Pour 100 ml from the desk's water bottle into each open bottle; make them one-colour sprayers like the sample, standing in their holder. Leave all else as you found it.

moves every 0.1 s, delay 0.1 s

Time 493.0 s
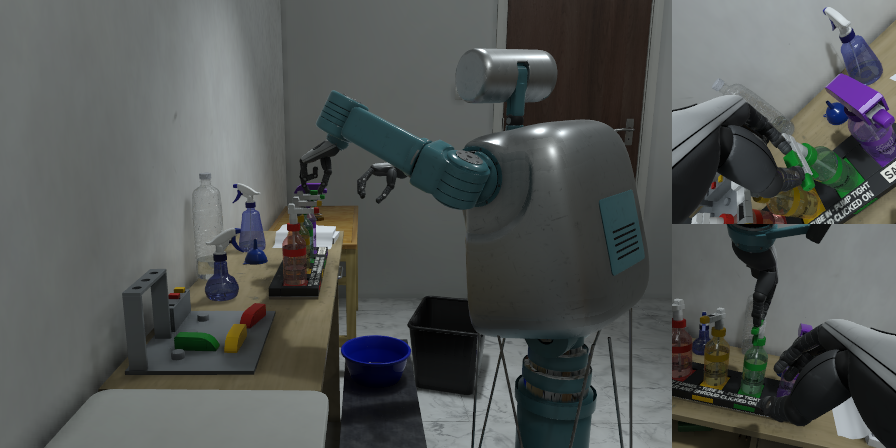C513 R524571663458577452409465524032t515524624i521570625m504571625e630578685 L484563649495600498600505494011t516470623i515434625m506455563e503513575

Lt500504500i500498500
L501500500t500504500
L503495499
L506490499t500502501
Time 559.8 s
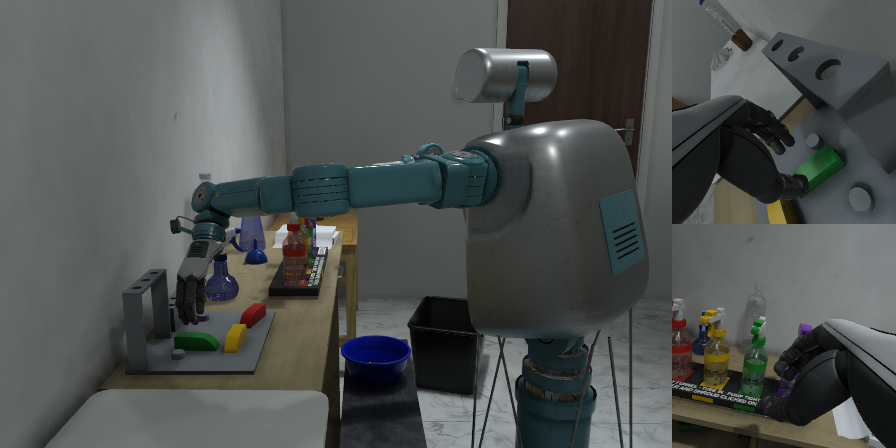C513 R524571663458577452409465524032t515524624i521570625m504571625e630578685 L432601514500600500510500599036t515479624i524428625m507428625e493541497

L499514500
L499519500501500500500
L500519500
L500517500
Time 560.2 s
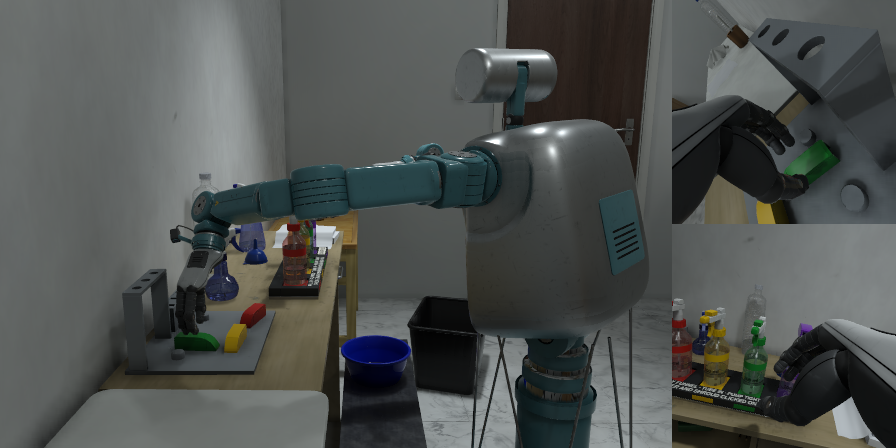C513 R524571663458577452409465524032t515524624i521570625m504571625e630578685 L432608514500600500510500599036t515479624i524428625m507428625e492542498

L500514500e497498505
L500511500e498498504
L500508501e498502503
L500506500e499501502
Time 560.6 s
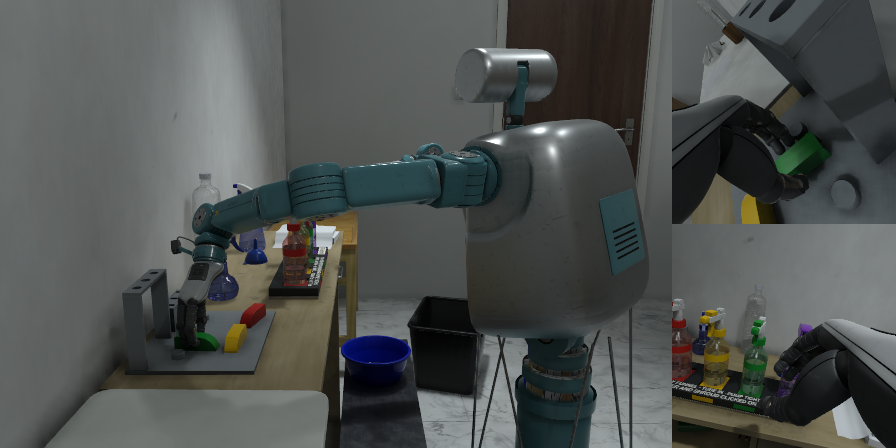C513 R524571663458577452409465524032t515524624i521570625m504571625e630578685 L432613514500600501510500599036t515479624i524428625m507428625e492542500

Le499502501
hold
Lt500498500i500502500m500502500
Lt500495500i500504500m500505500
